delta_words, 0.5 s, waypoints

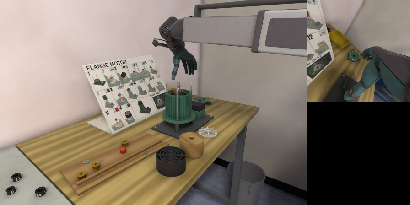R 120 186 906, 0 100 0, 61 0 79, 93, tips 15 -21 118, 21 110 115, 4 111 119, -12 111 116, -29 107 94. Base. Camera 1194, -1 33 94, 100 4 0

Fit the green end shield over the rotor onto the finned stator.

R right 109 down 107 away 128 ccw 1t500505501i500499501m500500500r500500500l500500500 B500500500
